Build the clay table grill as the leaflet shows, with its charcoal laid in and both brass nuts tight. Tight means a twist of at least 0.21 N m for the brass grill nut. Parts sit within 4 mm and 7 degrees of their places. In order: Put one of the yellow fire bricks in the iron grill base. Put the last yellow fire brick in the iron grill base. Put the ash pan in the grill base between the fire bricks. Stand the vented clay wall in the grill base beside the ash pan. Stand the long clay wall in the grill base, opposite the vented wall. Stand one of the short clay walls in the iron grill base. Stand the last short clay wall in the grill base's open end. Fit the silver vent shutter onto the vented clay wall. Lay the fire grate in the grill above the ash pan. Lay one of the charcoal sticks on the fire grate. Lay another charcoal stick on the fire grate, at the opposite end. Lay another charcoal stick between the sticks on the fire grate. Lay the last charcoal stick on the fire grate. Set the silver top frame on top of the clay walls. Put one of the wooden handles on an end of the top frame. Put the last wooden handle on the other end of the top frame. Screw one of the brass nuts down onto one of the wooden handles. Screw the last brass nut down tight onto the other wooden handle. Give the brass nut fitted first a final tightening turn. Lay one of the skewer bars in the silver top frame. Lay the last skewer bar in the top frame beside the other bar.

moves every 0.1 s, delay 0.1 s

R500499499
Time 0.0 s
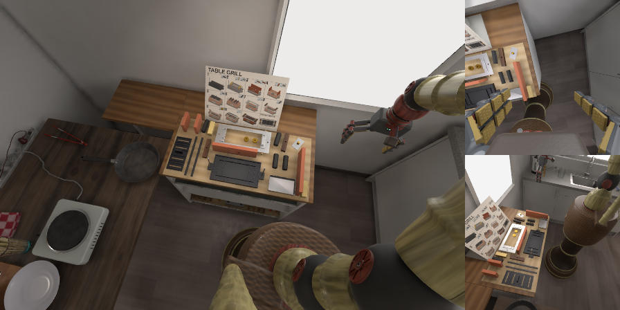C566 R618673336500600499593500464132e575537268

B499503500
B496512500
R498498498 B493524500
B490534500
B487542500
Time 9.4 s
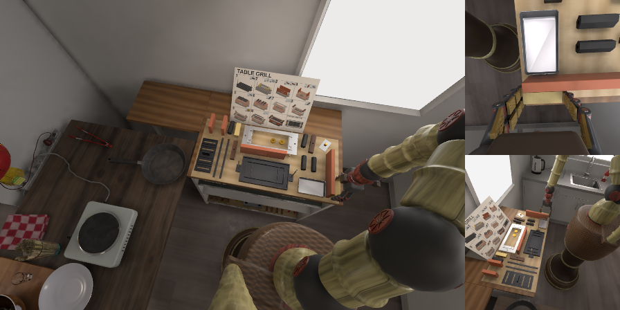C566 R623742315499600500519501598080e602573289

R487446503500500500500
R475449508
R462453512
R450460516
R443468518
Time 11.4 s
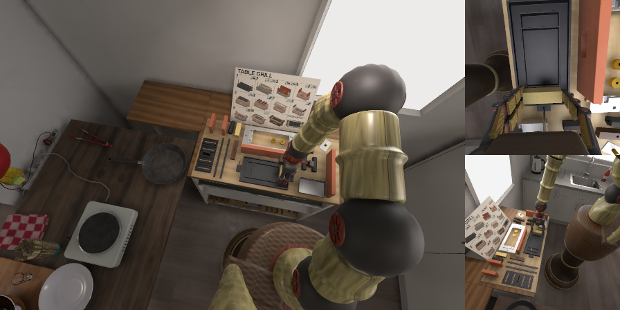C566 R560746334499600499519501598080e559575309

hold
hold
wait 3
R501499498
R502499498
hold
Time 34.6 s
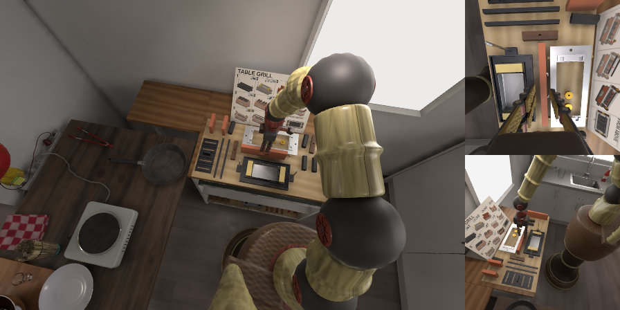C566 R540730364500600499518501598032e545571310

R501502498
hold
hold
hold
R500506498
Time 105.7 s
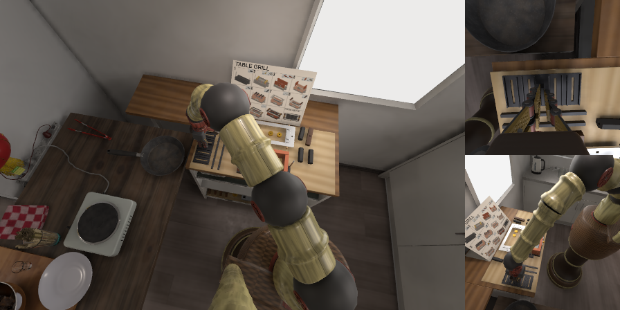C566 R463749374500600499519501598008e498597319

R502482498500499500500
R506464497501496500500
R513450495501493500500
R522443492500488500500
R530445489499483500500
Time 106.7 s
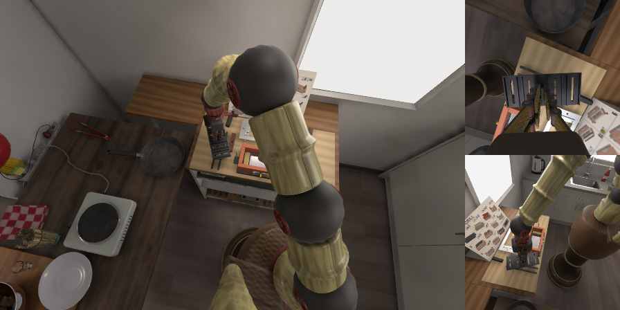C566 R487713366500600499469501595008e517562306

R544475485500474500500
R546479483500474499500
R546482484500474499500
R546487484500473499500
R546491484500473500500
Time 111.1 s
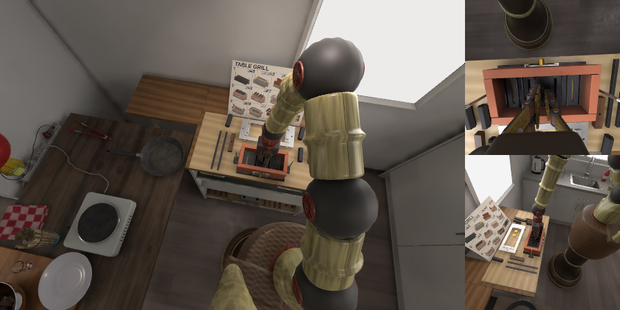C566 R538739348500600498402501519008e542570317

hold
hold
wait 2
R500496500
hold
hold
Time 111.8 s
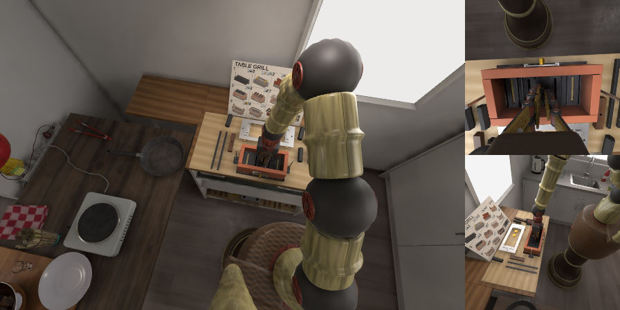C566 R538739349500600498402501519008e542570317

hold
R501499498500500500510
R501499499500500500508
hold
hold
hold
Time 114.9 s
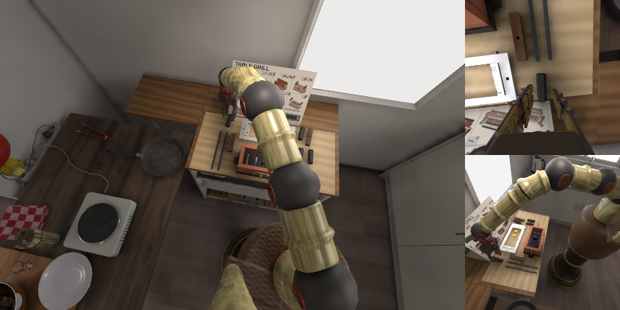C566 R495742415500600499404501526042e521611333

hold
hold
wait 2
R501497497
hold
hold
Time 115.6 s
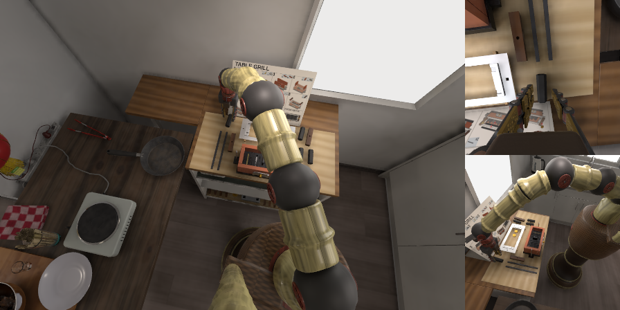C566 R495742415500600500404500526042e521610333

hold
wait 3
R501504498
R502511498499500500500
R502518498
R501518499
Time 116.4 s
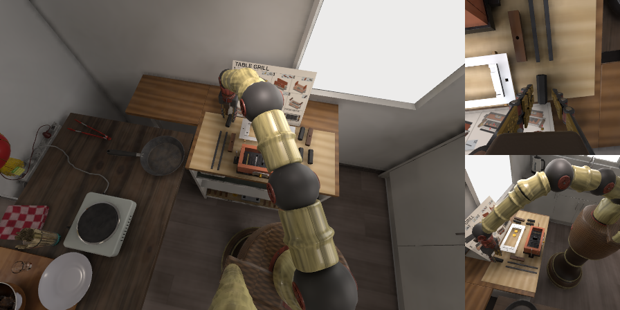C566 R495746415500600498404501526042e521615334

R501515498
R500508498501500500460
R500502498501500500460
R501499498501500500460
hold
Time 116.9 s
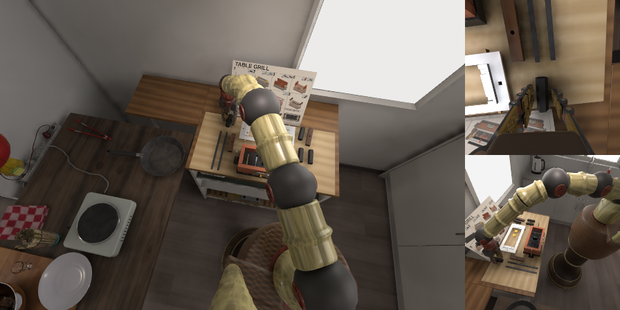C566 R495752415500600499404501526042e520619334

hold
R500497498500500500464
hold
hold
hold
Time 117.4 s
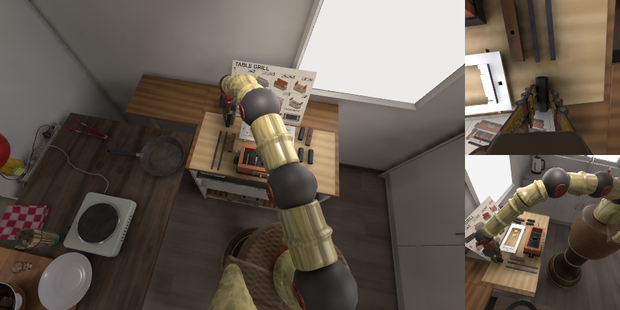C566 R495752415501600499404501526026e520618334

R501493499
R501488498500501500500
R502485496500504500500
R503486492500508500500
R506484487499515499500
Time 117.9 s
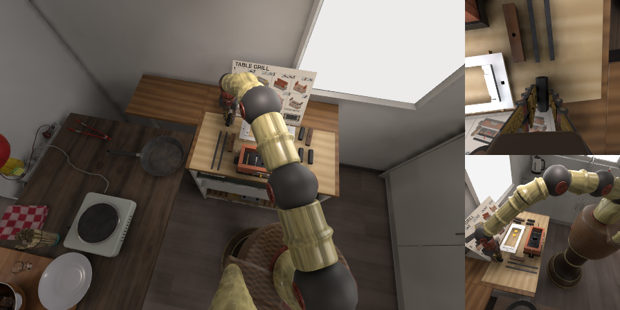C566 R496748414501600499405501532026e521614334

R508483482499523498500
R510482478499528498500
R510482475498531498500
R511481475498533498500
R511482475498533498500
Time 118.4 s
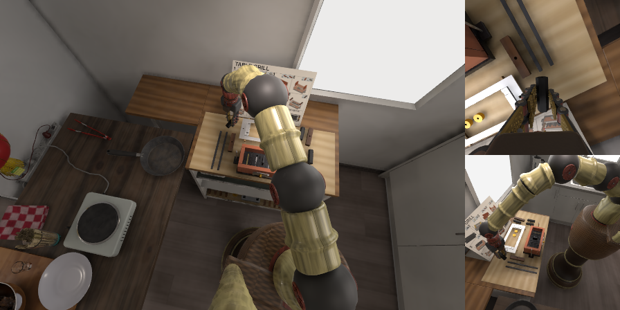C566 R500740405503600497428504569026e522599330

R511483475497533499500
R511484474497533499500
R511484475497533499500
R511484475497533499500
R511485474497533500500
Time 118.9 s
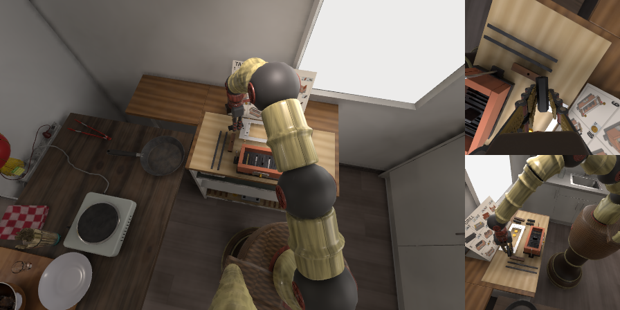C566 R506732391502600492486508599026e525587325

R511486474497533500500
R511486475497533501500
R511487475497533501500
R511488475498533501500
R511488475498533501500
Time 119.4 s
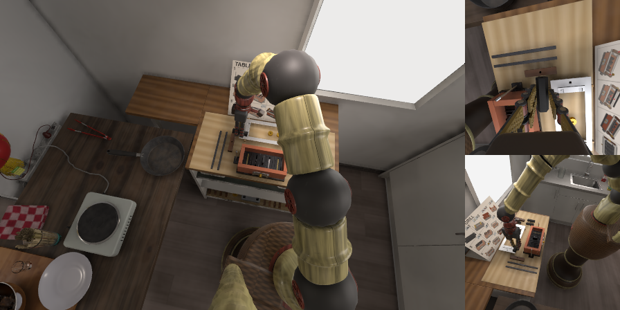C566 R511726379495599489544512589026e531576320

R511489474498533501500
R511490475498533501500
R511492475498533502500
R511493475498533502500
R511495475498534502500
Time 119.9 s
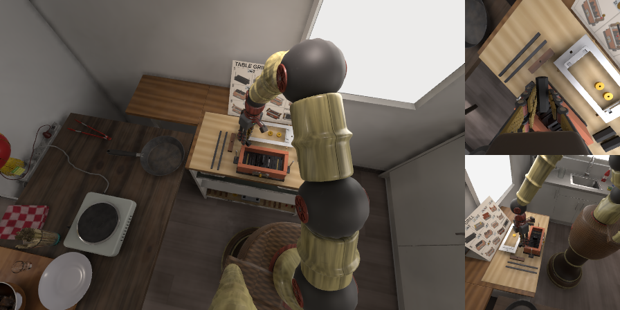C566 R516722368487599492584515553026e537566314

R511498474499533502500
R511502475499532502500
R511506476499531502500
R509512480500526502500
R508517483500520501500
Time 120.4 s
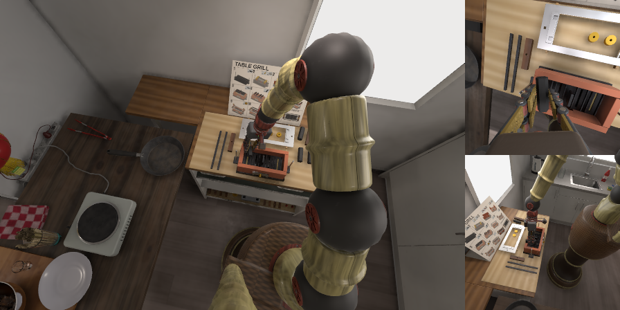C566 R521725355481598500598519494026e541562310

R505518489500513501500
R503517494500507500500
R502512497
R501506498
R501501498
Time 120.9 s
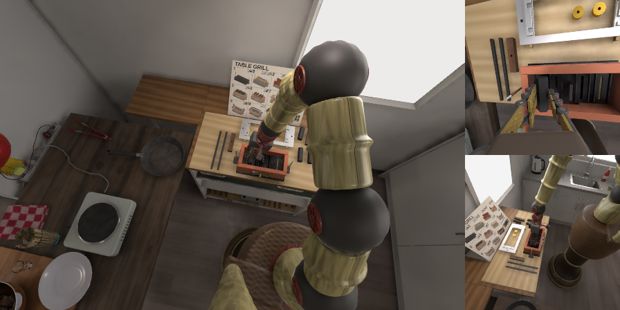C566 R522733352481598503596519481026e541567312

R501500498
hold
hold
hold
hold
R500498498501500501500
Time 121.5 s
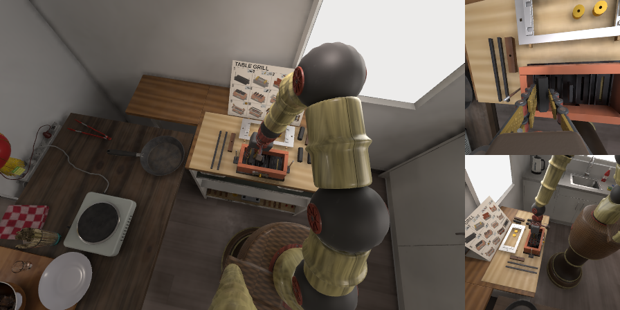C566 R522734353481598503596519481026e541568313

R500499498
hold
hold
hold
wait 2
R498502498
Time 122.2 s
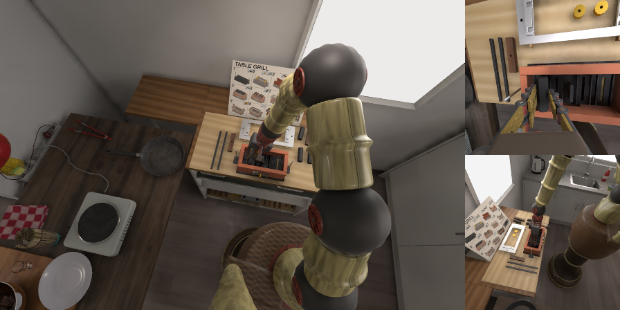C566 R522734352480598504596520482026e541568312

R496505498499500501500
R496509499
R498510500
R499510498
R499507498501500500510
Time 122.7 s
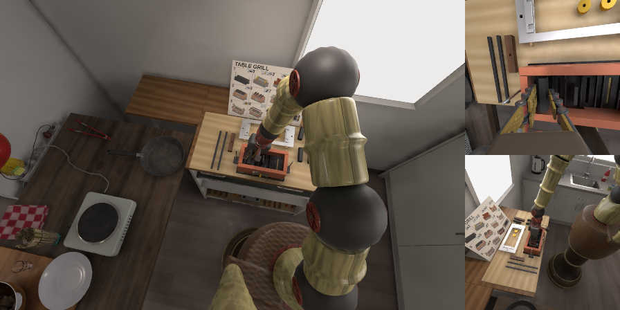C566 R521738352479598502596521481026e540573315

R499502499501500500505
hold
hold
hold
R502494498
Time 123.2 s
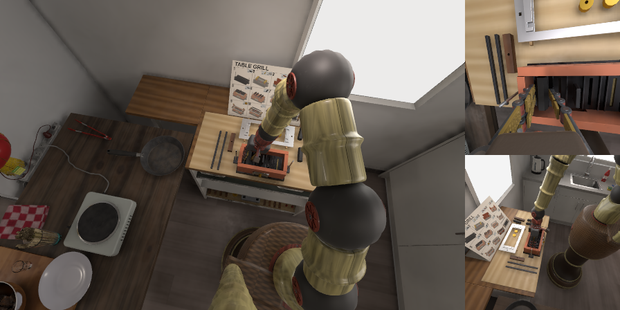C566 R520740353480598503596521481031e540573316

R504487498500500500511
R506478499
R511473499
R523471501500500499500
R536473504499500497500
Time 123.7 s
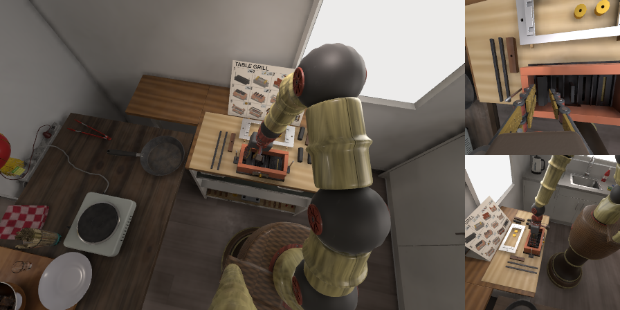C566 R524731353480598503596520481031e544565311

R550480507499500495500
R559486508499500495500
R564493509499500494500
R565497509499500494500
R564503508498500493500
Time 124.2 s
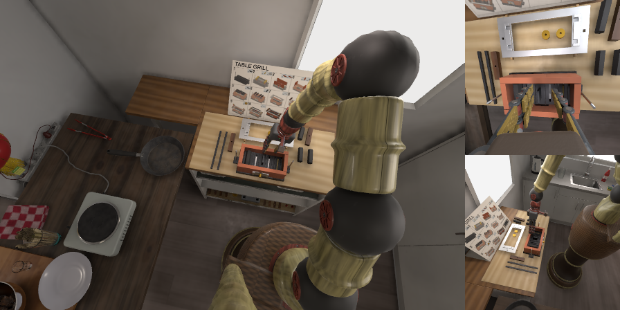C566 R551723358487599502597513481042e559561310

R564508508499500493500
R561515507499500493500
R557521507499500494500
R546526506499500495500
R534528504500500496500
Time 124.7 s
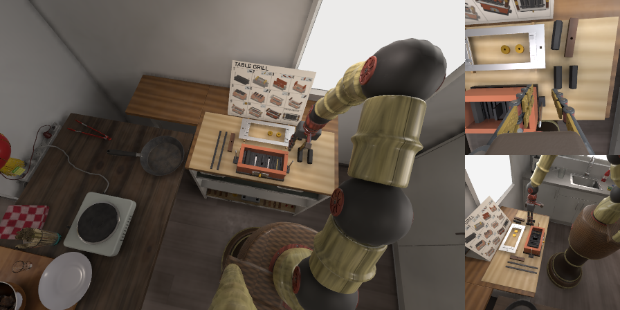C566 R581731362497600499598503481042e573570315

R520525501
R509521499501500498500
R503513499
R501507499
R501502500
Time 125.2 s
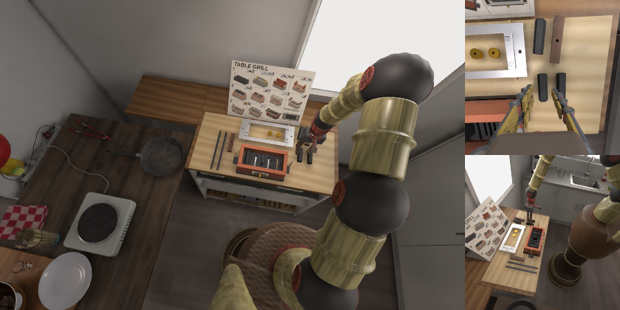C566 R588742363500600499598500481042e577578319

hold
hold
R500499498
hold
hold
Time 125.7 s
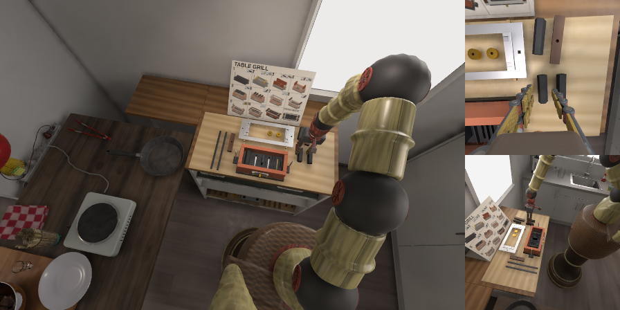C566 R588743363500600500598500481042e577579319

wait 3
R501504499
R501511498
R501517498
R501519499
R501515498
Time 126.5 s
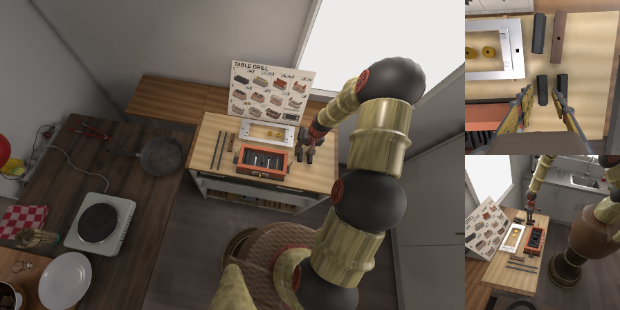C566 R589748363500600499598500481042e578584322

R500509498500500500460
R500502499500500499460
R500499498500500500460
hold
R501498499500500500461
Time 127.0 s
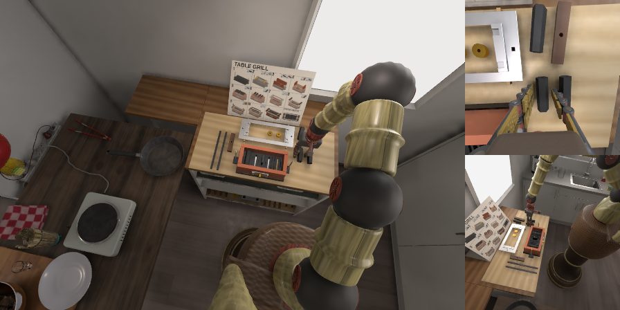C566 R589752363500600499598500481036e578586323

hold
hold
hold
R500498499
R500492499
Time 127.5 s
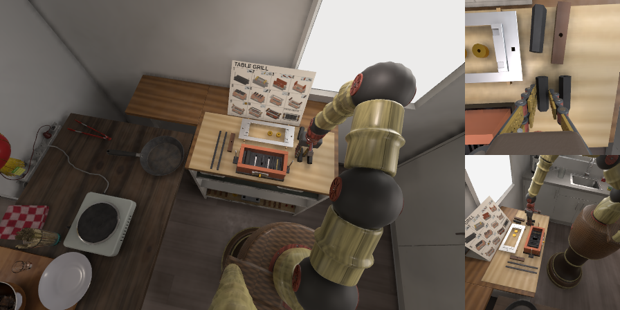C566 R589752363500600499598499481026e578586323

R500482498
R497466497
R492453495500500499500
R484443492500500498500
R476442488499500496500
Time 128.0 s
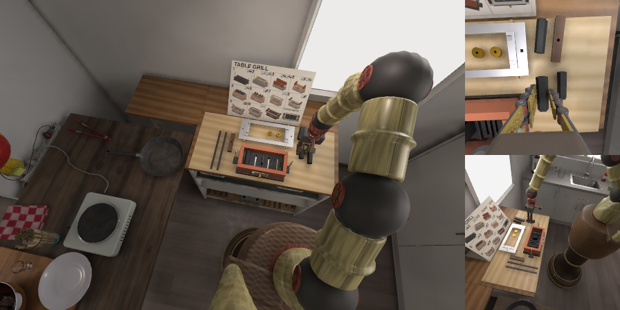C566 R585734361502600500598498481026e572571315

R467448484498500495500
R459457481497500494500
R456472479497500494500
R456486479498500493500
R460502480498500494500
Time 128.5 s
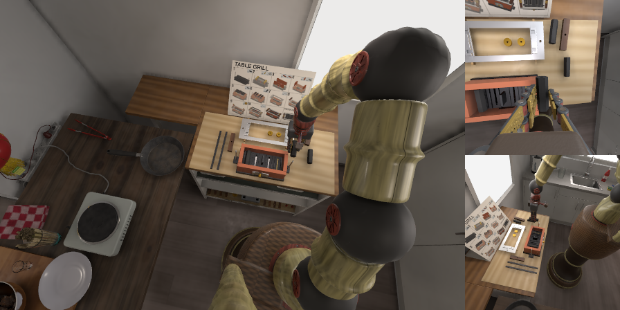C566 R566716353514599497597486481026e555555304

R465514482498500495500
R474527486498500497500e477520520
R482534489499500498500e483527523
R490531494e489526521
R496524495e494521515
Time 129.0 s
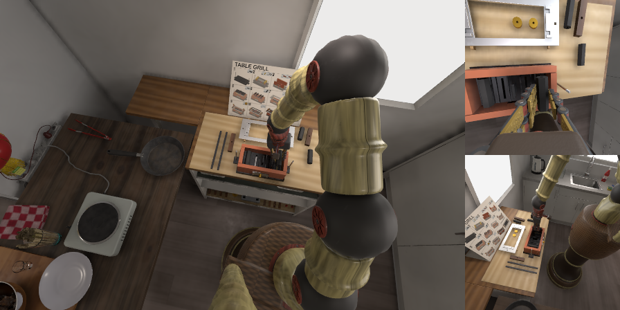C566 R554729347521598494596479482026e544564311

R499512498e498513511
R500507497
R500502499
hold
hold
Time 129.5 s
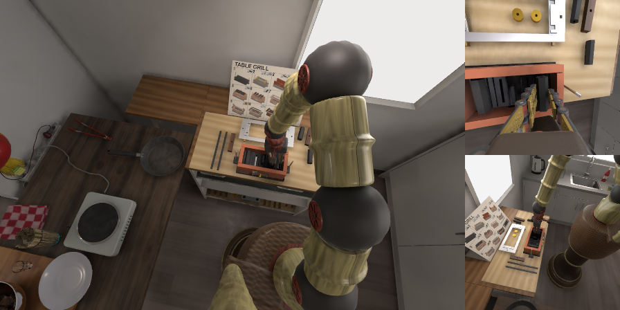C566 R553734347520598495596479482026e543568314

R501499499
hold
hold
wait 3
R502501498501500499500
R504505497
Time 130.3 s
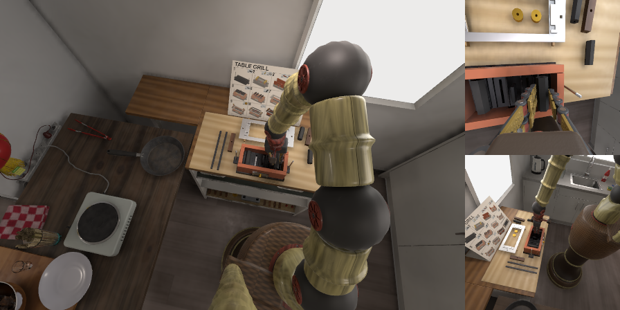C566 R553734347521598496596479482026e543568314

R505508497
R504509498
R503509498
R502507498500500500510
R501503498500500500505
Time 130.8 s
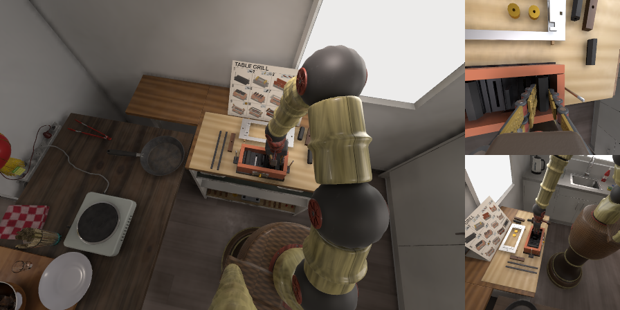C566 R555739346521598496596478481026e544572316

hold
hold
hold
hold
R500498499
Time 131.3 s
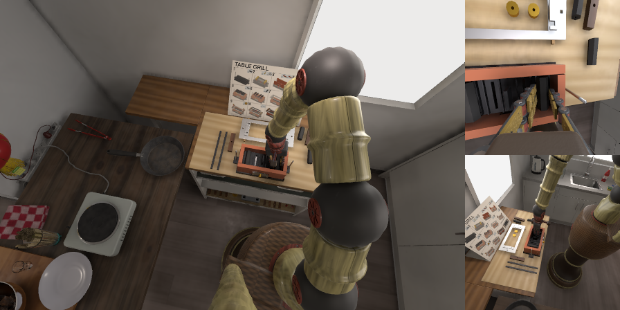C566 R555740346521598496596478481031e544573316

R499493499
R498486499
R499475500
R502467500500500500510
R508462501501500501500
